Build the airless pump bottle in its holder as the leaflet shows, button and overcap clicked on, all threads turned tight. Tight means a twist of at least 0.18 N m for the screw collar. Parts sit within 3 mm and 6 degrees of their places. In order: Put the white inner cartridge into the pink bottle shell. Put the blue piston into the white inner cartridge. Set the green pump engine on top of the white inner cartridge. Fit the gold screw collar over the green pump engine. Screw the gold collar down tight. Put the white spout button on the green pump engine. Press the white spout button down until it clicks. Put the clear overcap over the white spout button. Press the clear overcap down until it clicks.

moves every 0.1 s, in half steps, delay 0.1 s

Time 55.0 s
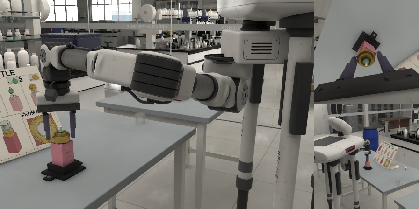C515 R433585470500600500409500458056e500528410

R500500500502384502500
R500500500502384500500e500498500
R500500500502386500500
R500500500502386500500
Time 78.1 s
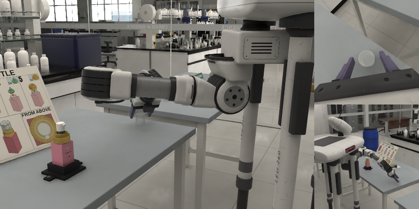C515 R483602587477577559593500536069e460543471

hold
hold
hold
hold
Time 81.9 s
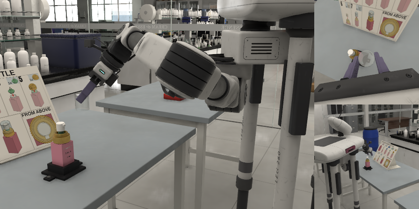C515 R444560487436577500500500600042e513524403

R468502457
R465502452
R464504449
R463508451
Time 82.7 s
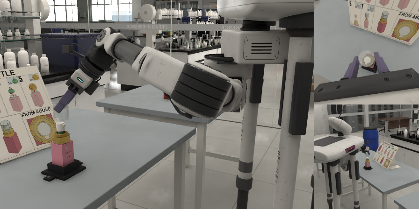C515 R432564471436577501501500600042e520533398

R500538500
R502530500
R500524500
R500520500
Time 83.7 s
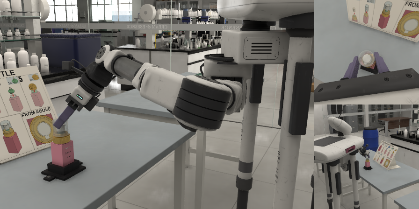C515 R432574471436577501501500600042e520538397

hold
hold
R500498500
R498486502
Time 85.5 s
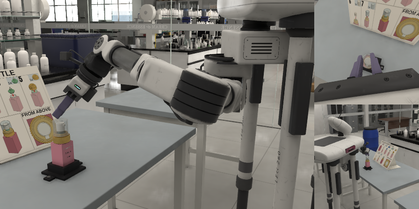C515 R431567471436577501501500600021e519535397

R500516500
R498522500
R500524500
R500530500
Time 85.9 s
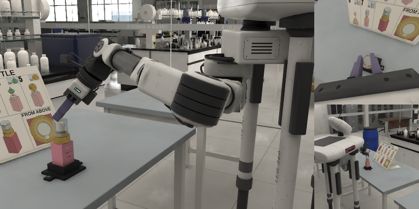C515 R431569471435576501501500600021e519537397

R498534500
R498536500499500494500
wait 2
R498540500
R498544500
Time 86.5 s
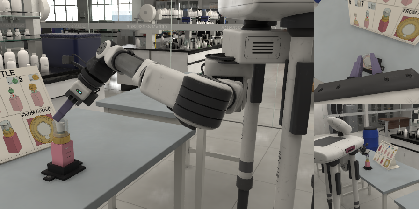C515 R431570471434575501501500600021e520538397

hold
hold
R500528500e495494503
R502512500498500489540
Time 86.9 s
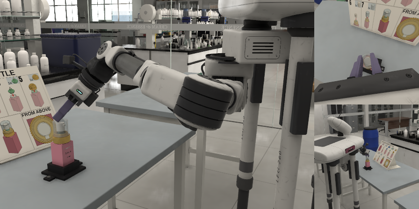C515 R431570471433574501501500600021e520538397

R504492501500500492540
R508472500499500494540
R516454499499500496540
R531450500498500498540
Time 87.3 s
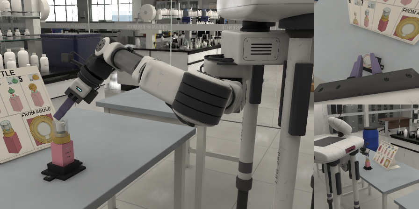C515 R432567471436577501501500600021e520535397

R551452500500500500540
R567456500500500500532e545478491
R570460498e547480491
R562466499e542486493
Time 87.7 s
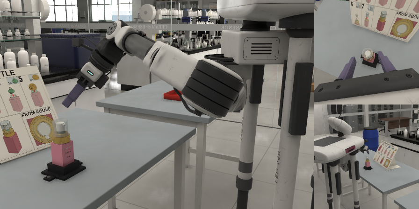C515 R441557471436577500501500600061e526531396

R545478499e529492496
R531486500
R514492501
hold
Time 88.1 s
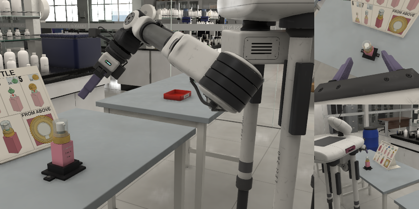C515 R451551470436577500501500600080e533528395

R500500500
hold
hold
hold
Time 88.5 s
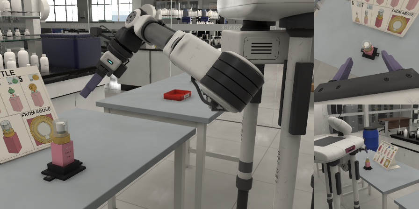C515 R452551470436577500501500600080e533528395

hold
hold
hold
hold
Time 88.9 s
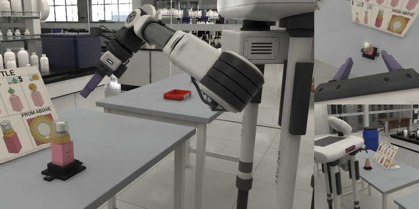C515 R452551470436577500501500600080e533528395

done
